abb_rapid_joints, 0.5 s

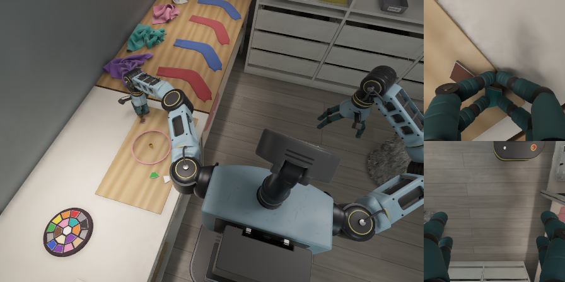R joints 105 52 -72 107 -71 115 150, 412 -213 1091, 0 0 -100, 0 100 0, 112, tips 19 -66 131, 19 66 131, -19 66 131, -19 -66 131. L joints 90 21 112 48 -111 -72 164, 444 632 810, -8 7 -99, 66 75 0, 0, tips 19 9 129, 19 -6 129, -19 -13 129, -19 11 129. Torso joints 629. Base. Camera -174 102 1791, 49 12 -86, 28 -96 2
T_ROB_R: MoveAbsJ [104.9,52.0,-72.0,106.6,-71.2,115.1,150.3], vmax, fine, tool0;
T_ROB_R: g_MoveTo 111.7;
T_ROB_R: Set_thumb [18.6,-65.8,131.2];
T_ROB_R: Set_index [18.6,65.7,131.2];
T_ROB_R: Set_middle [-18.6,65.7,131.2];
T_ROB_R: Set_ring [-18.6,-65.7,131.2];
T_ROB_L: MoveAbsJ [90.2,20.7,112.0,48.1,-111.0,-72.0,163.9], vmax, fine, tool0;
T_ROB_L: g_MoveTo 0.0;
T_ROB_L: Set_thumb [18.6,9.0,129.0];
T_ROB_L: Set_index [18.6,-5.7,128.6];
T_ROB_L: Set_middle [-18.6,-13.3,129.0];
T_ROB_L: Set_ring [-18.6,10.8,129.1];
Set_torso [629.2];
Set_base [0.0,0.0,0.0];

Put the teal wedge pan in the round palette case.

T_ROB_R: MoveAbsJ [105.1,52.0,-72.2,106.7,-71.1,115.0,150.3], vmax, fine, tool0;
T_ROB_L: MoveAbsJ [93.8,19.7,111.5,51.3,-113.3,-72.7,161.7], vmax, fine, tool0;
T_ROB_L: g_MoveTo 0.2;
T_ROB_L: Set_thumb [18.6,4.1,127.4];
T_ROB_L: Set_index [18.6,2.5,124.7];
T_ROB_L: Set_middle [-18.6,-2.7,125.9];
T_ROB_L: Set_ring [-18.6,0.2,125.0];
Set_base [-0.1,0.0,0.0];
